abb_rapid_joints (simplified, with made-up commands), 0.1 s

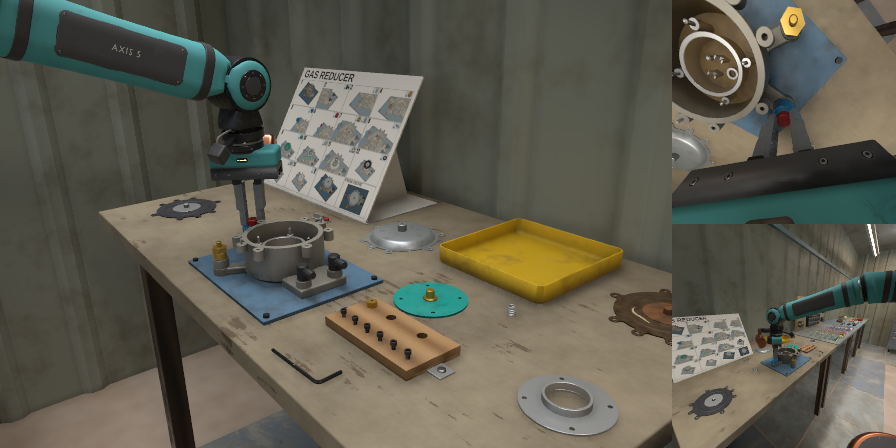R joints 0 8 102 1 69 -42, 712 7 65, 2 1 -100, -67 74 -1, 18. Base. Camera 194 -791 383, 62 70 -34, 74 -68 -5
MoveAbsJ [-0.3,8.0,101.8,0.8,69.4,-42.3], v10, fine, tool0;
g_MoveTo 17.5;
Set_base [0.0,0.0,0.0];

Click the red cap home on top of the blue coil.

MoveAbsJ [-0.3,8.5,102.9,0.8,68.0,-42.3], v50, fine, tool0;
g_MoveTo 0.0;
Set_base [0.0,0.1,0.0];
